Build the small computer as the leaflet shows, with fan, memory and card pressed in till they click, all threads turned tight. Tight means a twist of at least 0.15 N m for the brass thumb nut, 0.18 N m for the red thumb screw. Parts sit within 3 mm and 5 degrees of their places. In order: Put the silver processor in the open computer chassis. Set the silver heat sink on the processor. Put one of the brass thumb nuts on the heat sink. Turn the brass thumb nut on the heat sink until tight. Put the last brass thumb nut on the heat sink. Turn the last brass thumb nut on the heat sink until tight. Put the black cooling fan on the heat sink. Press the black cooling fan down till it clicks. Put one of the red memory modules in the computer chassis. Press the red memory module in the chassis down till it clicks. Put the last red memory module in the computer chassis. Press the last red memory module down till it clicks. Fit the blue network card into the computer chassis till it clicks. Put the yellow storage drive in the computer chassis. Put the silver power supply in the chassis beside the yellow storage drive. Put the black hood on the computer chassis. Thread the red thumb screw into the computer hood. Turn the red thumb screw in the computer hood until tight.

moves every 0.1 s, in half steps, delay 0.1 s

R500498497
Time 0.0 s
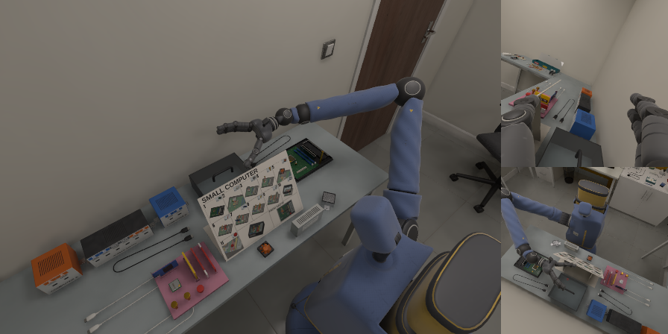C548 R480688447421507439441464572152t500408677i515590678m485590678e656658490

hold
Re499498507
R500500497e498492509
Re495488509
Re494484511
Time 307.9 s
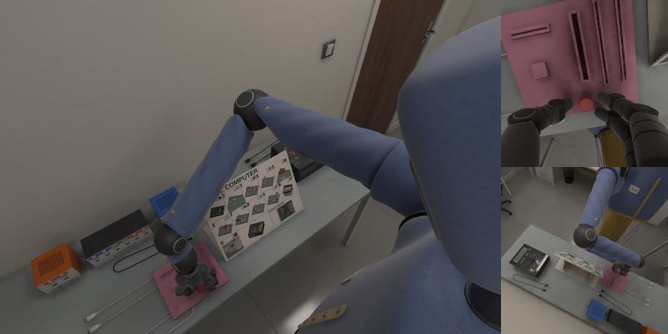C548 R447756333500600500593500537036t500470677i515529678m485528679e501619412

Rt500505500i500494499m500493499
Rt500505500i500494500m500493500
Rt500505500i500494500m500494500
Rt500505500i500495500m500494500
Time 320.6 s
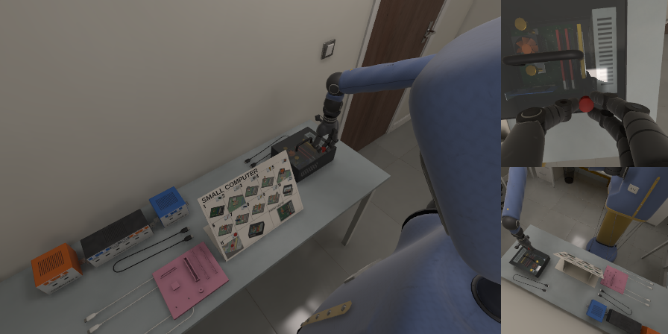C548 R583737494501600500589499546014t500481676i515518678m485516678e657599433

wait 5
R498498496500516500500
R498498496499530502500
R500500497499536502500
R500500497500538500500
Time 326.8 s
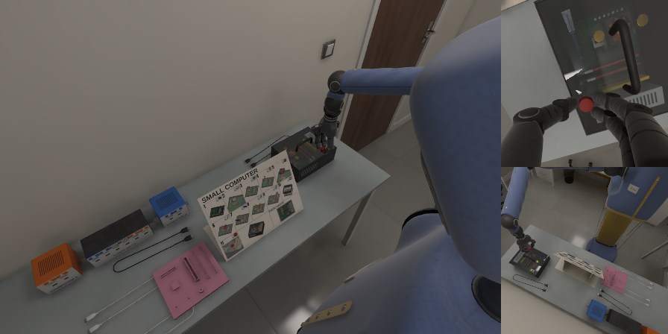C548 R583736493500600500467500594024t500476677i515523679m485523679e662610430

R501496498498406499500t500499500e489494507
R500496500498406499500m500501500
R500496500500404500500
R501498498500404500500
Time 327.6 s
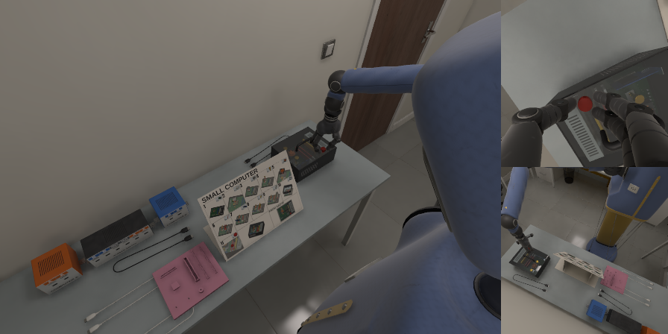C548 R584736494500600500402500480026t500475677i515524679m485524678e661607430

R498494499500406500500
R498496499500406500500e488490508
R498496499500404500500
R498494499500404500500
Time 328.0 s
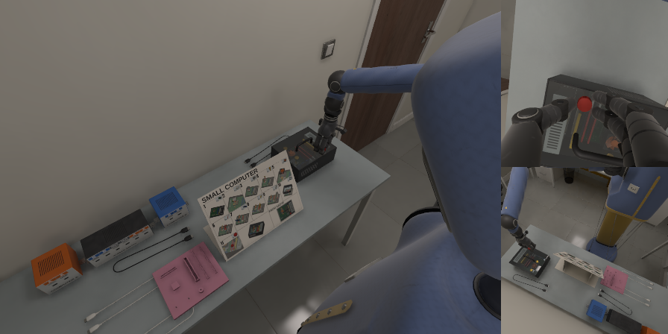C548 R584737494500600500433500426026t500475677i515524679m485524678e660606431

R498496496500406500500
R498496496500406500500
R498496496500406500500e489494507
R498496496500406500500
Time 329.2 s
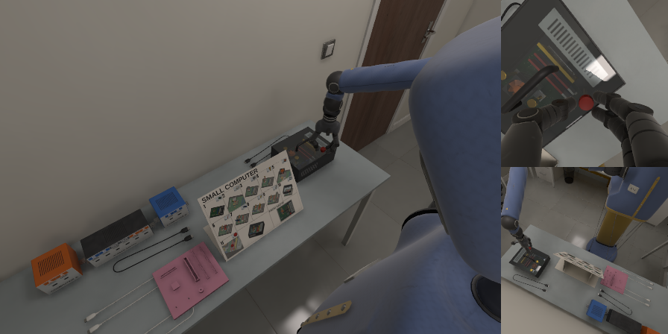C548 R583737494500600500599500486026t500475677i515524679m485524678e658601432

R501496496500412500500
R500496497500432500500e491494505
R500496497500456500500
R500496497500478500500
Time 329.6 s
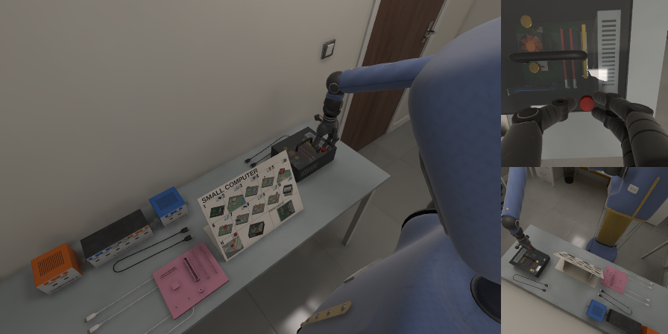C548 R583737493500600500584500555026t500475677i515524679m485524678e658599433

hold
hold
R503496497500506500500t500505500i500494499m500495500
R503496497500510500500
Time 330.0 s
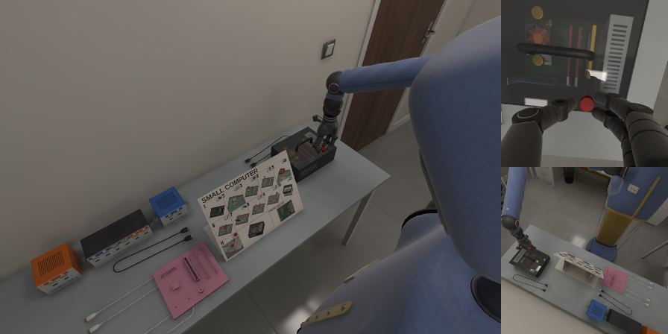C548 R583736493500600500578500563026t500475677i515524679m485524678e658598433

R501496498502520501500t500505500i500494499
R498496499502536501500t500505500i500500499m500495500
R498496499500560500500t500501500i500499500m500499500
R498496499500582500500t500504498i500497499m500498499e493510505
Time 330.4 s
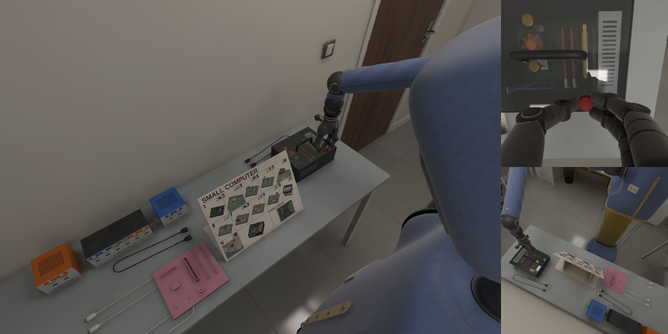C548 R583736494500600500587500549017t500480677i515519678m485519678e658599432

R498496499500592500500t500506497i500494498m500496498
R501496498500594500500t500508497i500493498m500494498
R501496498500594500500e496506502
R501496498501594498500t500508497
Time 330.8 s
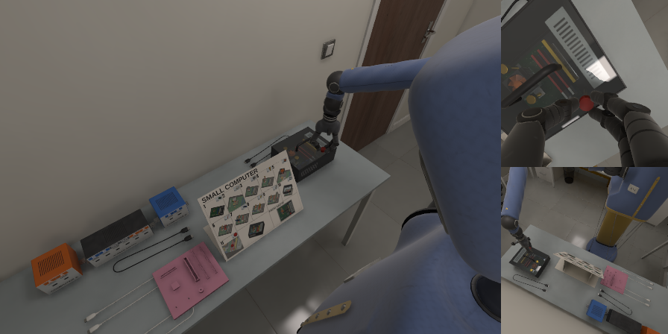C548 R583737494500600500599500485015t500481676i515518678m485518677e659601432

R501494498501594498500
R503496497500594500500
R503496497500594500500
R503494497500594500500e496508502
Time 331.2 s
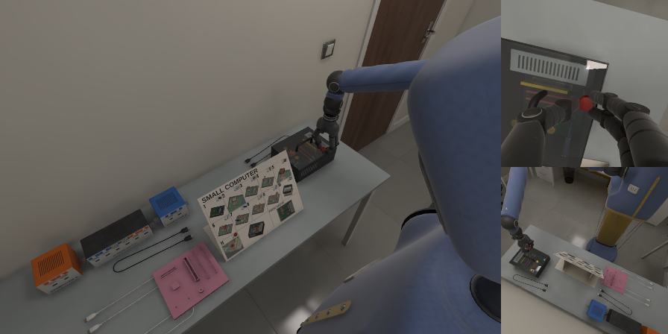C548 R583737495500600500565500424014t500481676i515518678m485517677e659603432

R503496497502594501500
R502496494502594501500
R502494494500594500500
R504496495500594500500e493506505
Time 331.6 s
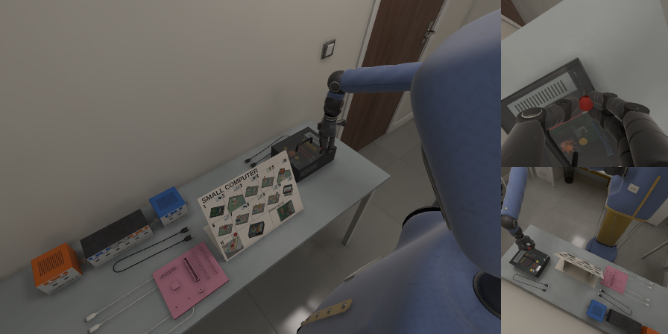C548 R583737495499600500499500400014t500480676i515517678m485517677e660604431

R502496494500594500500
R502494494500594500500
R502494494500594500500
R501496493500594500500
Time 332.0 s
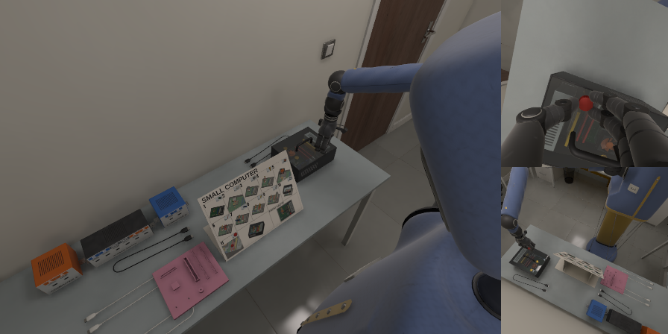C548 R584737495500600500434500425014t500480676i515517678m485517677e661606430

R501496493500592500500
R501494493500592500500e493506505
R501494493500594500500
R499494492500594500500
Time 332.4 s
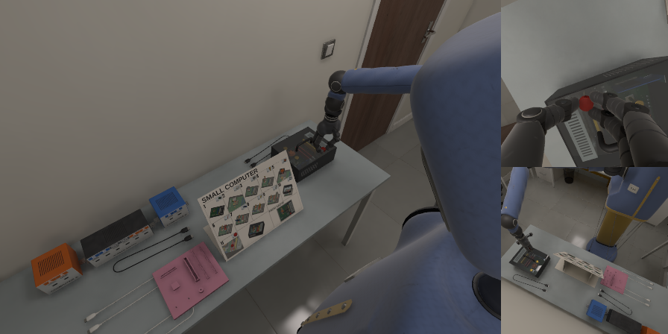C548 R584737494500600500401500486014t500481676i515518678m485517678e662607430

R498494493500594500500
R498494493500594500500e496506502
R498494493500592500500
R497494495500592500500
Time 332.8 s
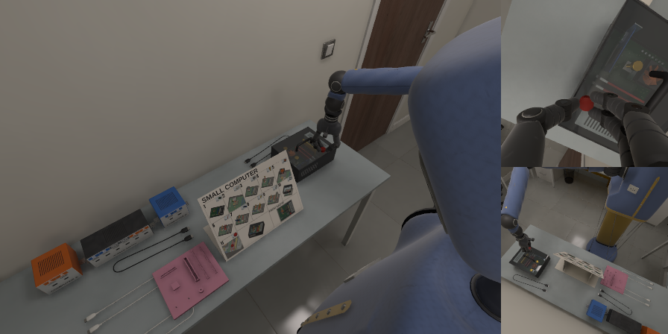C548 R584737494500600500412500548014t500481676i515518678m485518678e662609430

R497494495500594500500
R497494495500594500500e492508504
R497494495500594500500
R495496496502588501500
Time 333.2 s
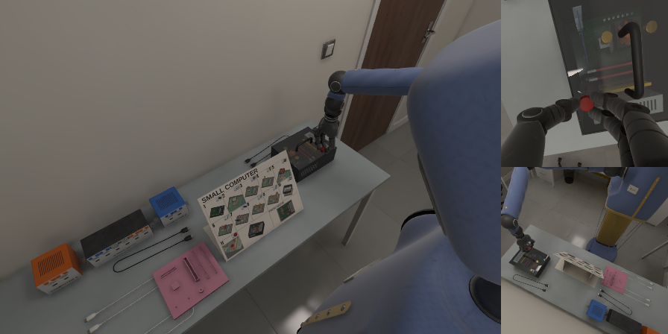C548 R584737493500600500473500596014t500481676i515518678m485518678e662610429

R497494497502568501500
R498494496500544500500
R500494497500520500500e493498505
Rt500504499i500496499m500497499
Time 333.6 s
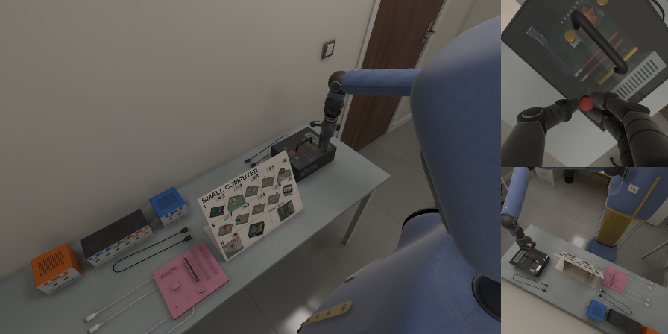C548 R583737493500600500524500597014t500481676i515518678m485518678e663612429

hold
Rt500505498
hold
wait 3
R500494497500496500500t500504499i500497499m500498499
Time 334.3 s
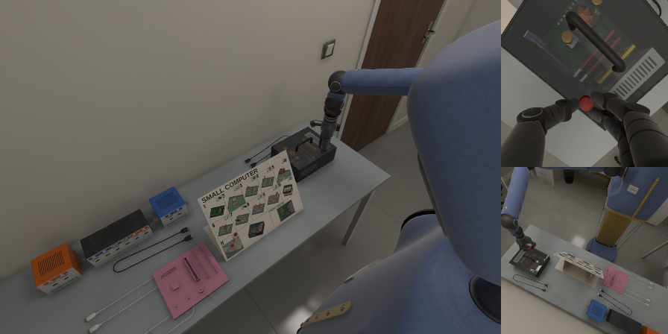C548 R583737493500600500526500596015t500481676i515519678m485518678e663611429

R500494497500490500500t500501500i500499500m500499500
R501494496500472500500t500499500i500501500m500501500
R501494496500452500500t500498500i500502500m500503500
R501496496500430500500t500496500i500503500m500504500
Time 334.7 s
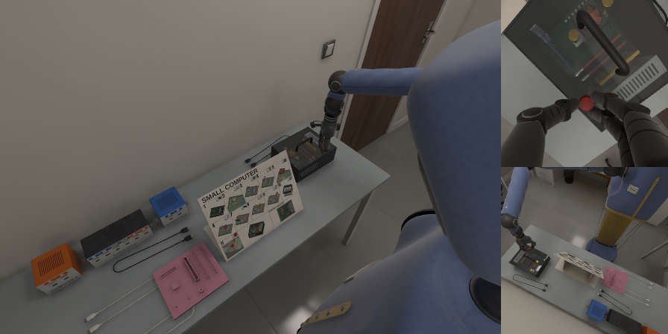C548 R584736493500600500511500599017t500480677i515520679m485519678e663611429

R501496498500412500500t500496500i500503500m500504500
R501496498500406500500m500504500e489496507
R501496498501406498500m500502500
R501496498501406498500t500499500
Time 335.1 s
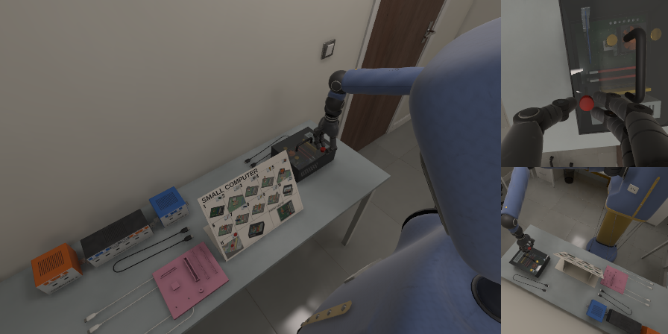C548 R584736493500600500448500586025t500476677i515523679m485523678e663610429

R501498498500404500500
R500496500500406500500t500499500i500500499e493496505
R500496500500406500500
R498494499500406500500
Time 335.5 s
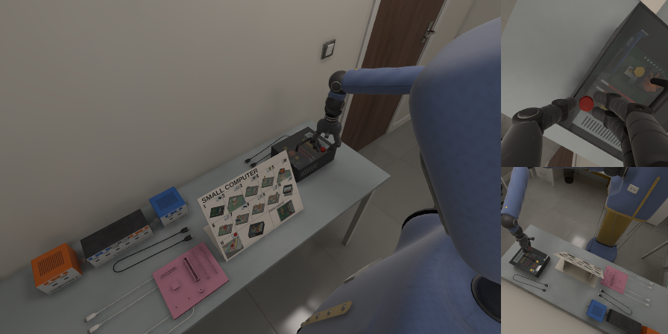C548 R584737494500600500405500530026t500475677i515523678m485524678e662608430

R500496497498406499500e487492507
R500496497498404499500
R498496499500404500500
R500498497500406500500
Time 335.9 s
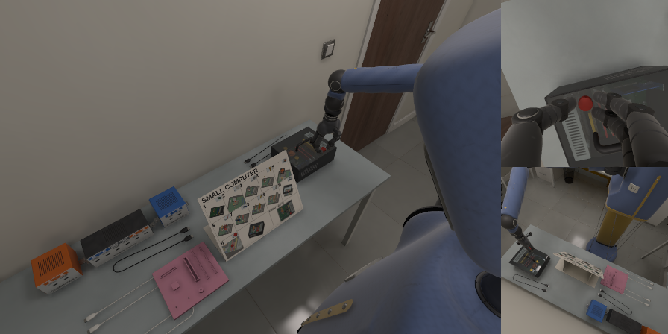C548 R584736494500600499409500459026t500475677i515524678m485524678e661606430

R500496500500406500500
R498496499502406501500e491494508
R497496497502406501500
R498494499500406500500
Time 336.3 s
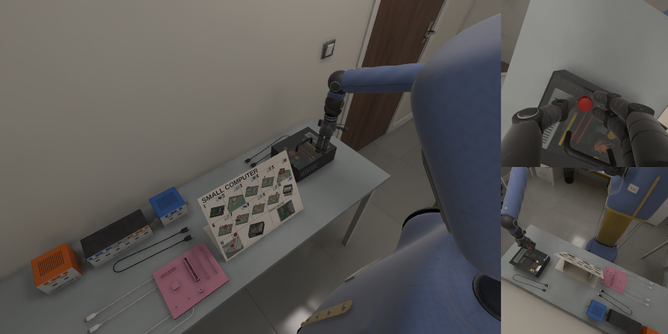C548 R584737494500600500458500409026t500475677i515524678m485524678e661605431

R500494497500406500500
R498496496501406498500e489494507
R498498496501404498500
R497496497500406500500
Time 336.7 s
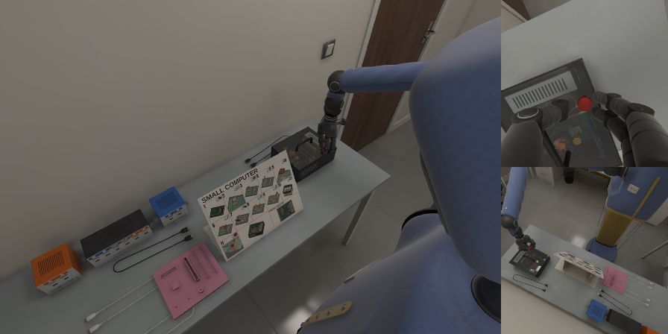C548 R583736494500600500528500404026t500475677i515524678m485524678e660604431

R498496496500406500500e489490507
R498496496500406500500
R497496495500406500500
R499498494500406500500
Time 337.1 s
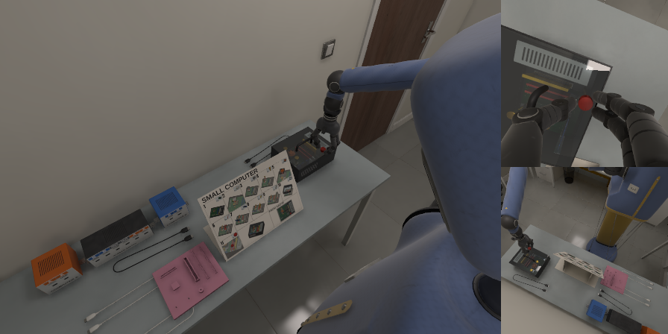C548 R583736494500600500584500446026t500475677i515524678m485524678e659602432

R499496494500404500500
R499496494500406500500e491492508
R498494496500406500500
R500494497500406500500
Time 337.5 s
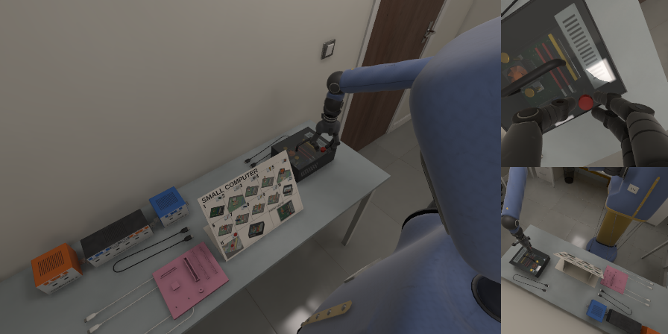C548 R583737494500600500599500515026t500475677i515524678m485524678e659600432

R501496496500410500500
R501498496500432500500
R501496496500456500500e492492507
R500496497500480500500
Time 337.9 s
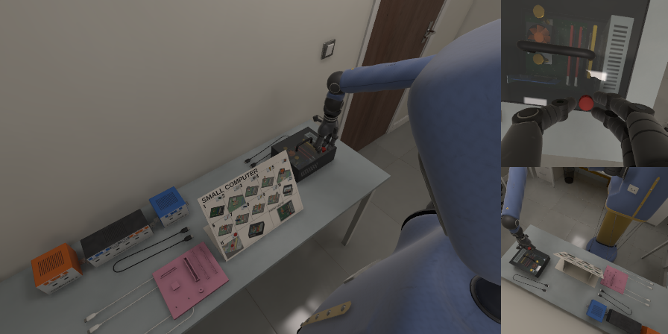C548 R583736493500600500574500567026t500475677i515524678m485524678e658599432

hold
R500496497500500500500
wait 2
Rt500501500m500499500
R498498496501504498500t500505500i500496500m500495500
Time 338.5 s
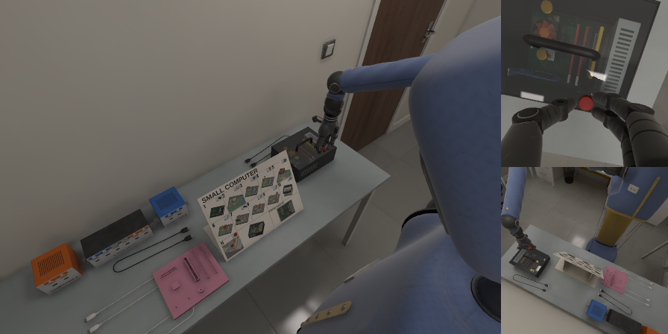C548 R583736493500600500570500571026t500475677i515524678m485524678e658598432

R498498496501510498500
R498498499500520500500t500505500i500496500m500495500
R498496499500536500500t500505500i500496500m500495500
R500496497500560500500t500501500i500495500m500499500
